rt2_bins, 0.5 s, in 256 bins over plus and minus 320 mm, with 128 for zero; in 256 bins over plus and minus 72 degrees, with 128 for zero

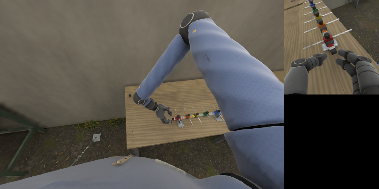R 527 -164 100, 7 -70 -71, -97 11 -20, 27, tips 0 -24 176, 15 27 179, -15 23 178. Base. Camera 134 9 831, 63 10 -77, 16 -99 0

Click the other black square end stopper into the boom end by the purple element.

0 151 169 130 168 131 121 208 128 128 128 128 128 128 128 126 128 128 128 128
